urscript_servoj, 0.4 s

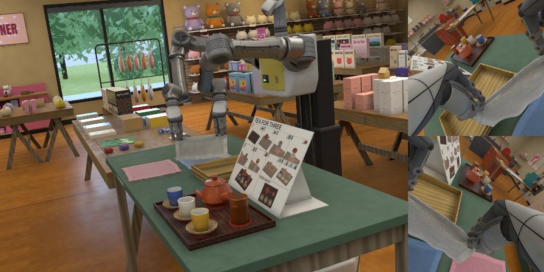R joints 102 44 -129 108 51 -2 47, 614 -44 164, 1 1 -100, 32 95 1, 0, tips 16 38 136, 25 54 136, 9 55 135, -11 52 132. L joints 99 19 -103 106 -97 95 -11, 443 27 166, 1 1 -100, -45 -89 -1, 0, tips 17 -40 134, 27 -53 136, 3 -53 135, -11 -51 131. Torso joints 789. Base. Camera 1190 1855 593, -34 -92 -21, -92 37 -11
servoj([1.7740, 0.7742, -2.2482, 1.8769, 0.8851, -0.0277, 0.8125]) # right
rq_move(254) # right
set_thumb([0.016, 0.038, 0.136]) # right
set_index([0.025, 0.054, 0.136]) # right
set_middle([0.009, 0.055, 0.135]) # right
set_ring([-0.011, 0.052, 0.132]) # right
servoj([1.7355, 0.3370, -1.7972, 1.8510, -1.6863, 1.6636, -0.1898]) # left
rq_move(255) # left
set_thumb([0.017, -0.040, 0.134]) # left
set_index([0.027, -0.053, 0.136]) # left
set_middle([0.003, -0.053, 0.135]) # left
set_ring([-0.011, -0.051, 0.131]) # left
set_torso([0.789])
set_base([0.000, 0.000, 0.0000])

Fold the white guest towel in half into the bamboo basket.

servoj([1.8335, 0.7364, -2.3395, 1.9368, 0.8309, 0.0936, 0.7336]) # right
rq_move(255) # right
set_thumb([0.023, 0.084, 0.112]) # right
set_index([0.019, 0.030, 0.124]) # right
set_middle([0.006, 0.043, 0.128]) # right
servoj([1.6942, 0.2232, -1.7504, 1.8231, -1.5454, 1.7196, 0.0822]) # left
set_thumb([0.022, -0.079, 0.114]) # left
set_index([0.018, -0.030, 0.124]) # left
set_middle([0.006, -0.041, 0.129]) # left
set_ring([-0.011, -0.051, 0.132]) # left
set_base([0.000, 0.000, 0.0001])
